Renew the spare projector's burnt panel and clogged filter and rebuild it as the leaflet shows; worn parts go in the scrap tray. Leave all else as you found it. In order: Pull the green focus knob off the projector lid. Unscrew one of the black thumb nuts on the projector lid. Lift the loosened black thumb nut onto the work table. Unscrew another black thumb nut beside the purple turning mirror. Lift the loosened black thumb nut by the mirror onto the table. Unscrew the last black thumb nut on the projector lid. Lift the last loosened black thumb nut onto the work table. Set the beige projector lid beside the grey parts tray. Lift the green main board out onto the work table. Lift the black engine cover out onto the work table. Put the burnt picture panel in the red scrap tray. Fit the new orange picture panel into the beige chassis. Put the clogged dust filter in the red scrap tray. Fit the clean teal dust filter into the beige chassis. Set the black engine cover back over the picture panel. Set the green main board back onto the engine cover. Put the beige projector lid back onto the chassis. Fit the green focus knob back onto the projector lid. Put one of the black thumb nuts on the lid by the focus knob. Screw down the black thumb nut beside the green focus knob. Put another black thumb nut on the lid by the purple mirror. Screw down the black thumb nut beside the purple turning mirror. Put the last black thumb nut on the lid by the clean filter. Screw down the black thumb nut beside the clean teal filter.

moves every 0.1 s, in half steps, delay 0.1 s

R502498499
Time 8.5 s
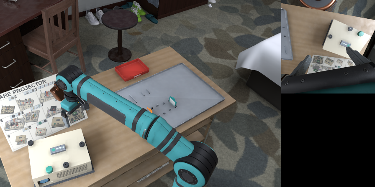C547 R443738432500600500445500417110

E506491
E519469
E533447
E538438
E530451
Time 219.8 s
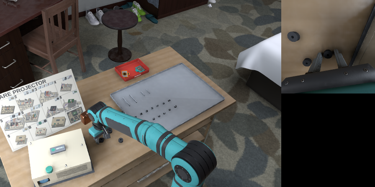C547 R464806449500600500429500429040

hold
hold
hold
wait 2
R501474499
R501446499
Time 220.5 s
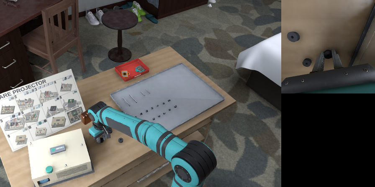C547 R465806449500600500430499429024

R501408499
R500382497500496500500
R494370489500480500500
R487372476501458499500
R477392458501428499500
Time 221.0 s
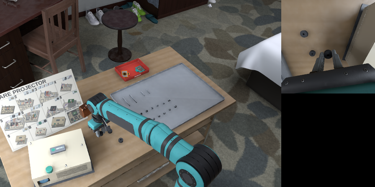C547 R464788448500600500432499427024

R471420446500406500500
R467448438498392501500
R467468436498388501500
R466480435498388501500
R466490435500386500500
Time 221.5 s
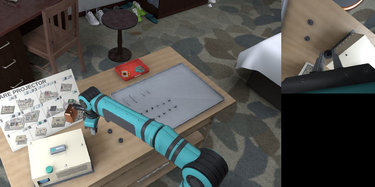C547 R458772438500600500490500400024

R464494437500386500500
R464498436500386500500
R464498437498386499500
R465498437498386499500
R465498438497386500500
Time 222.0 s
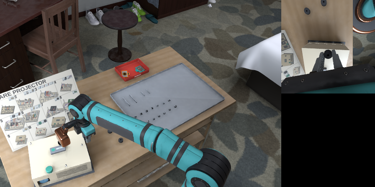C547 R451770425500600501568501426024

R464498437498388501500
R465498437498388501500
R464498436500388500500
R466498437500386500500
R465500436500386500500
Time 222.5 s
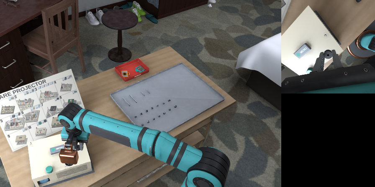C547 R443770411500600500600500501024

R465506437500388500500
R467512439500392500500
R472524447498408499500
R480532461498428499500
R490526477500458500500
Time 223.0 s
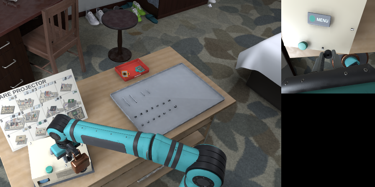C547 R435772398500600501568500573024

R496514488
hold
hold
R501498502498500501500
hold
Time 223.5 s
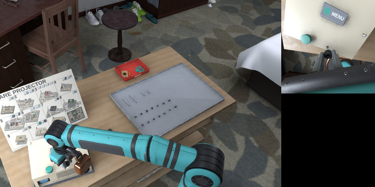C547 R434776395500600501553500585024

R503498501
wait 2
R502498499
R498500501
R495502503
R493506504
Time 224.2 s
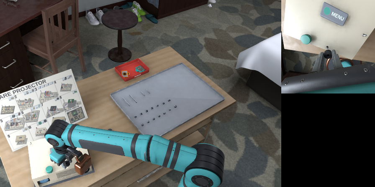C547 R434776396500600500553500585024

R493506504
R493506504
R495506503
R498508504
R499510503
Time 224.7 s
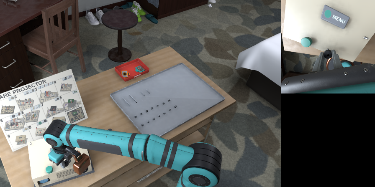C547 R432778397500600500553500585024

R501510502
R500510500
R502510499
R502510499
hold
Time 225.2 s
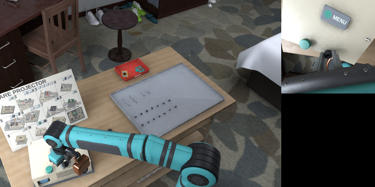C547 R431780397500600500553500585024

hold
hold
R502500499500546500500
R502500499500592500500
R502500499500628500500
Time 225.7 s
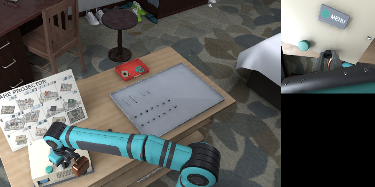C547 R432781397500600500563500577024

R501500499500636500500
R501500498500638500500
R501500498500640500500
R500500498500640500500
R502500500500640500500
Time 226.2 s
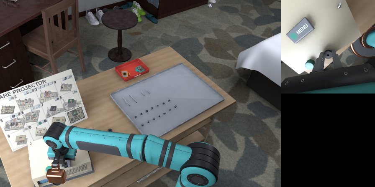C547 R431781397500600500599500488024

R502500500498640502500
R502500499499640503500
R502500499500640500500
R501500499500640500500
R501500498500640500500
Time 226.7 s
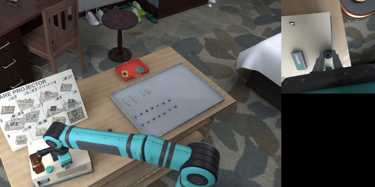C547 R431781397500600500541500409024

R502500501500640500500
R502500500500640500500
R502500500500640500500
R502500499500640500500
R502500499500640500500
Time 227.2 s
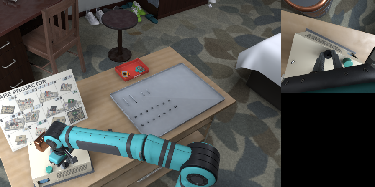C547 R431781397500600500443500418023

R502500499500640500500
R503500500500640500500
R503500499500640500500
R502500499500640500500
R502500498500640500500
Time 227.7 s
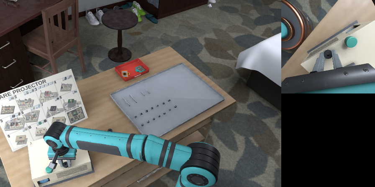C547 R432781397500600500400500506023

R502500498500638500500
R502500499500638500500
R502500499500638500500
R501500499500640500500
R501500498500632500500
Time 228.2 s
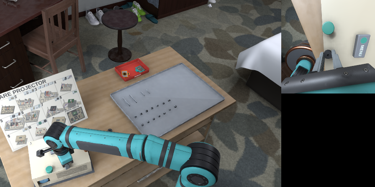C547 R432781397500600500454500589023

R501500498500594500500
R500500498500542500517
R502500500500470500500
R502500500500412500500
R502498500500374500500
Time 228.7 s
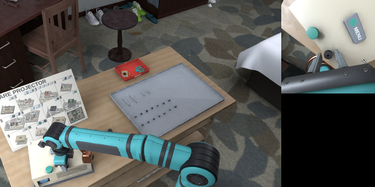C547 R431782397500600500491500600040

R502496498500362500500
R503498499500358500500
R503498499500358500500
R503498500500358500500
R502496499501360502500
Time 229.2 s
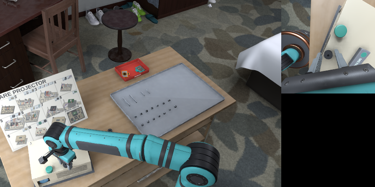C547 R432782397501600500410501544040

R502496499501360502500
R502496500500360502500
R502498500500360500500
R502498501500360500500
R503498499500360500500
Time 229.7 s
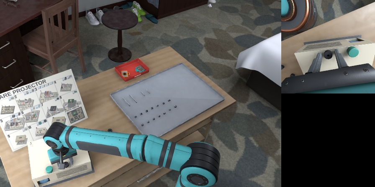C547 R432781397500600500416500445040

R503498500500360500500
R502498499500358500500
R500496500500358500500
R500496500498360501500
R502496500498360500500
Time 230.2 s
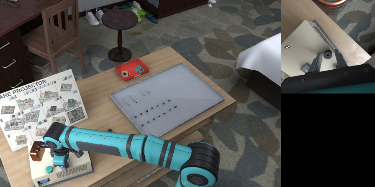C547 R431781397500600501505501400040

R502498500500360500500
R502498501500360500500
R503498499500360500500
R503498500500366500500
R502498499500404500500
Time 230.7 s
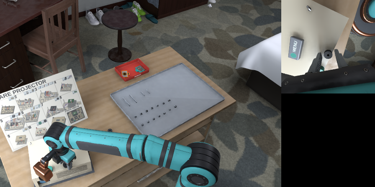C547 R431781397500600500589500454040

hold
hold
hold
hold
R502498500500546500472
R502498500500592500500
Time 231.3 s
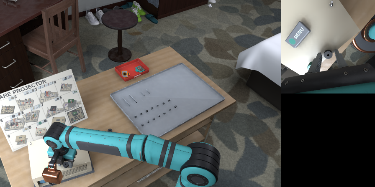C547 R431781397500600500599500484040

R502498500500630500500
R502498499500640500500
R503498501500642500500
R503498500499640501500
R503498499499640502500
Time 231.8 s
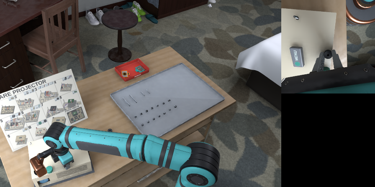C547 R431781397500600500554500416024

R503498499499640502500
R502498498500642500500
R502498500500642500500
R502498499500640500500
R502498499500640500500
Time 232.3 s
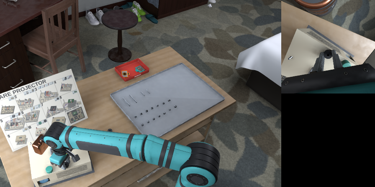C547 R431781397500600500455500411024

R502498499500640500500
R501498498500642500500
R503498499500640500500
R502498499500640500500
R502498498500640500500
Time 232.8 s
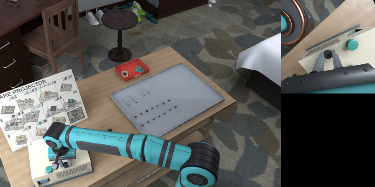C547 R431781397500600500400500494024

R502498498500642500500
R501498497500642500500
R501498497500640500500
R501498499500640500500
R501498498500632500500
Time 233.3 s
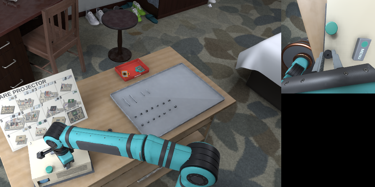C547 R432781397500600500445500583024

R501498498500596500500
R500498498500542500515
R500496500502470500500
R502496500502412500500
R502498500500376500500
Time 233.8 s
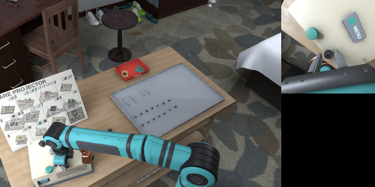C547 R431781397500600500497500600039

R502498498500362500500
R502498501500358500500
R503498499500358500500
R503498500500358500500
R502498499501360502500
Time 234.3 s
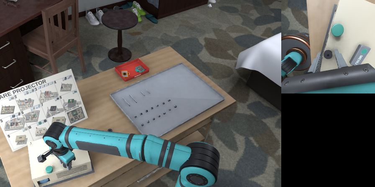C547 R431781397501600500416500554039

R502498499501360502500
R502498500500360502500
R502498500500360500500
R502498501500360500500
R503496499500360500500
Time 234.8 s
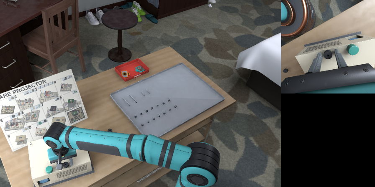C547 R431781397500600500411500454039

R503496500500358500500
R502498499500358500500
R502498499500358500500
R502498499498360501500
R502498500498360500500
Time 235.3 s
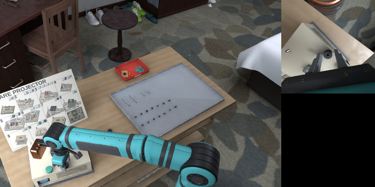C547 R431781397500600501495501400039

R502498500500360500500
R502498501500360500500
R503498499500360500500
R503498500500368500500
R502498499500406500500
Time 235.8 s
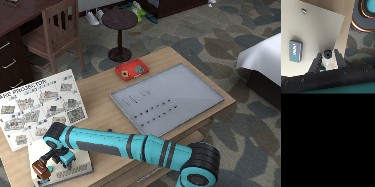C547 R432781397500600500584500445039

R502498499500458500473
R500498500500530500500
R502498500500588500500
R502498500500624500500
R503498501498638501500
